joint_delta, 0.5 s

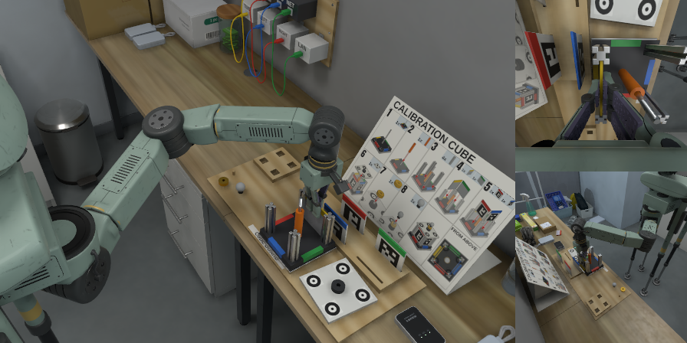R joints -41 101 81 85 79 100 42, 786 -27 117, 0 0 -100, -100 -3 0, 3. Torso joints 551. Base. Camera 250 -649 985, 37 63 -68, 86 -50 1

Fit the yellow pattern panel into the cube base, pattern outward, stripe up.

R500499501501501499500515
